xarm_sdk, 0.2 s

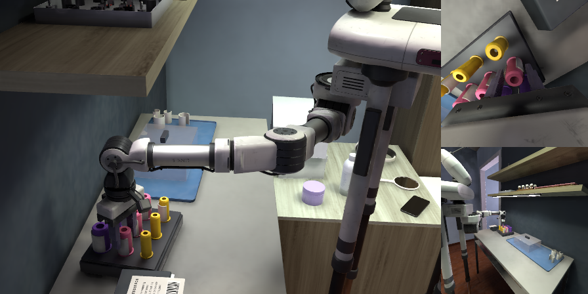R 563 557 868, 1 0 -100, 3 100 0, 45. Base. Camera -20 1201 1555, 41 -79 -46, -88 -47 3
arm.set_servo_cartesian([562.6, 556.5, 867.8, 180.0, 0.4, 178.4])
arm.set_gripper_position(348)
base.move(0.0, 0.0, 0.0)

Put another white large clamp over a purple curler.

arm.set_servo_cartesian([562.6, 556.5, 882.8, 179.9, 0.4, 178.4])
arm.set_gripper_position(410)
base.move(-0.1, 0.2, 0.0)
